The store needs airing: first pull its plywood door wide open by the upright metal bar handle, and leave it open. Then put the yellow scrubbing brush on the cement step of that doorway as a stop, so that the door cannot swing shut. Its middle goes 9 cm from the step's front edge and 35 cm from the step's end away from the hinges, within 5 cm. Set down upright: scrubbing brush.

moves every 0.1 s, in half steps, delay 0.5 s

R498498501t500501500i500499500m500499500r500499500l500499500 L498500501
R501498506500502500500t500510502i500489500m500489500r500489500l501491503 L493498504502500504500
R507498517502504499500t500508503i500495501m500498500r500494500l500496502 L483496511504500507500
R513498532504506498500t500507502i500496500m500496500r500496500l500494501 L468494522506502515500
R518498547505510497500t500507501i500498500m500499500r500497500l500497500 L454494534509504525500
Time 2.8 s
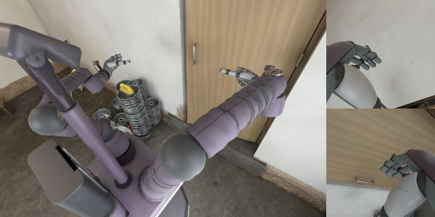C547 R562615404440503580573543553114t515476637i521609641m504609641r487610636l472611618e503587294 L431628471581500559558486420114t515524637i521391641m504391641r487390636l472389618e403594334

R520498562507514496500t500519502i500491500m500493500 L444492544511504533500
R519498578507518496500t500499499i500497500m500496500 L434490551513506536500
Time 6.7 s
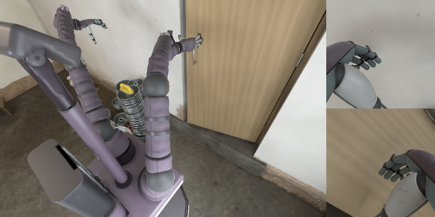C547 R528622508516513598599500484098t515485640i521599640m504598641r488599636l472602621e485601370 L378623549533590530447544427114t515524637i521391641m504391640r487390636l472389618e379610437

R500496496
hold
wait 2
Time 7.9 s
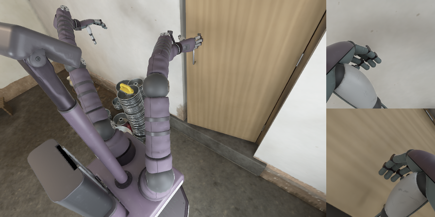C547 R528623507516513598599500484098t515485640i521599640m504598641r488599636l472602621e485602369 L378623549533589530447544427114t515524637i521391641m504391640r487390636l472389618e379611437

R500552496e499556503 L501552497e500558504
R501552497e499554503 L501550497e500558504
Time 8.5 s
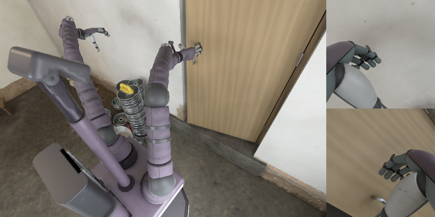C547 R528637507516513598599500484098t515485640i521599640m504598641r488599636l472602621e484615370 L378638549533589530447544427114t515524637i521391641m504391640r487390636l472389618e379623436

R500552496e499556503 L500550496e498560505
R501552497e499556503 L501552497e498560505
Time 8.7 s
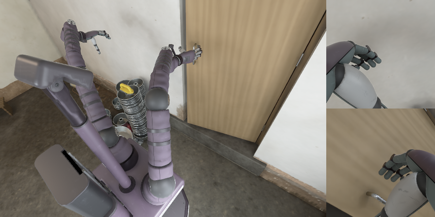C547 R528642507515513598599500484098t515485640i521599640m504598641r488599636l472602621e484620370 L378643549533589530447544427114t515524637i521391641m504391640r487390636l472389618e379628436

R501548497e501556502 L501548497e499560507
R501538497e503554501 L501540497e501562511
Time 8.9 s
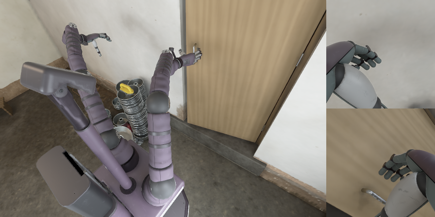C547 R528647507515513598599500484098t515485640i521599640m504598641r488599636l472602621e484625370 L378647549533590530447544427114t515524637i521391641m504391640r487390636l472389618e379633436

R501524497e503538501 L500524496e501548511
Le499526507
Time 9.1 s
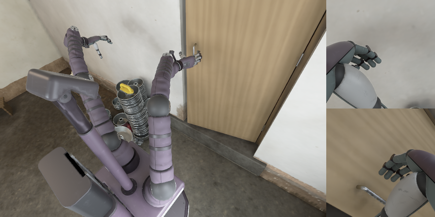C547 R528651507516513598599500484098t515485640i521599640m504598641r488599636l472602621e484629370 L378652549533589530447544427114t515524637i521391641m504391640r487390636l472389618e379637436

hold
hold
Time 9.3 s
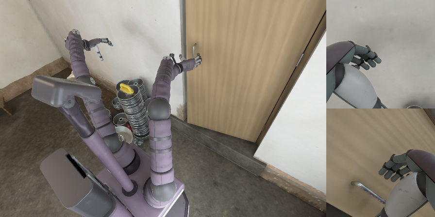C547 R528656507515513598599500484098t515485640i521599640m504598641r488599636l472602621e484634370 L378657549533589530447544427114t515524637i521391641m504391640r487390636l472389618e379642436

hold
R506500508t500504500i500496500m500497500r500497500l500496500
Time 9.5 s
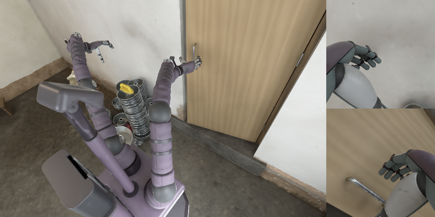C547 R528660507515513598599500484098t515485640i521599640m504598641r488599636l472602621e484639370 L378661549533589529447544427114t515524637i521391641m504391640r487390636l472389618e379647437

R514500517t500512500i500487500m500488500r500488500l500488500
R524500532t500512500m500488500r500488500l500488500
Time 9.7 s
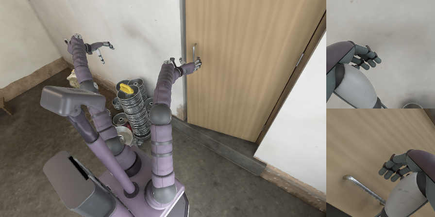C547 R528662507516513598599500484098t515485640i521599640m504598641r488599636l472602621e484641369 L378662549534589529447544427114t515524637i521391641m504391640r487390636l472389618e379650437

R528500544t500511500i500488500m500488500r500488500l500489500
R532500546t500512500i500488500m500488500r500488500l500488500
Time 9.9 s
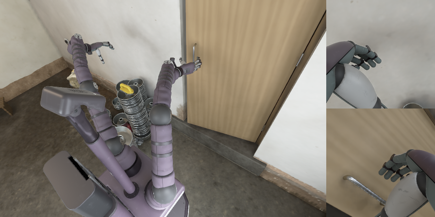C547 R528661507516513598599500484098t515485640i521599640m504598641r488599636l472602621e484641369 L378662549533590529447544427114t515524637i521391641m504391640r487390636l472389618e379650437

R527500547499500498500t500512500i500488500m500488500r500488500l500488500
R524500540t500510500i500488500m500488500r500488500l500488500
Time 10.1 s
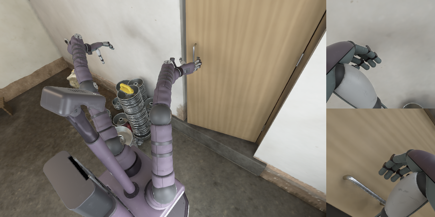C547 R528662508515513598599500484097t515486640i521598640m504598641r488599636l473601621e484642370 L378662549533590530447544427114t515524637i521391641m504391640r487390636l472389618e379650437

R518498533t500506500i500488500m500488500r500488500l500488500
R515498524t500504500i500488500m500488500r500488500l500488500
